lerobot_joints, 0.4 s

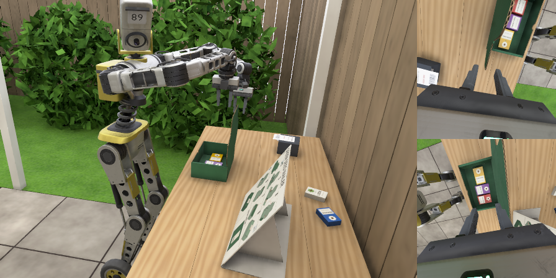R joints 103 12 -88 78 104 -95 -27, 465 1 334, -1 5 -100, 100 7 -1, 40. L joints 106 42 -110 86 112 -74 -47, 506 192 247, 0 -21 -98, -100 -7 1, 36. Torso joints 461. Base. Camera 751 -1349 749, -23 89 -39, 96 27 5
{"right_j1.pos": 103.1, "right_j2.pos": 12.0, "right_j3.pos": -88.0, "right_j4.pos": 77.8, "right_j5.pos": 103.6, "right_j6.pos": -94.7, "right_j7.pos": -27.2, "right_grip.pos": 36, "left_j1.pos": 105.6, "left_j2.pos": 41.9, "left_j3.pos": -110.3, "left_j4.pos": 86.0, "left_j5.pos": 111.6, "left_j6.pos": -73.6, "left_j7.pos": -47.0, "left_grip.pos": 33, "t1.pos": 460.7, "forward.pos": 0.0, "left.pos": 0.0, "turn_left.pos": 0.0}

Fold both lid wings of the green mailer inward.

{"right_j1.pos": 103.6, "right_j2.pos": 4.5, "right_j3.pos": -91.3, "right_j4.pos": 59.3, "right_j5.pos": 101.9, "right_j6.pos": -96.8, "right_j7.pos": -38.9, "right_grip.pos": 36, "left_j1.pos": 105.7, "left_j2.pos": 41.9, "left_j3.pos": -110.3, "left_j4.pos": 86.0, "left_j5.pos": 111.7, "left_j6.pos": -73.7, "left_j7.pos": -47.0, "left_grip.pos": 33, "t1.pos": 459.8, "forward.pos": 0.0, "left.pos": 0.0, "turn_left.pos": 0.0}
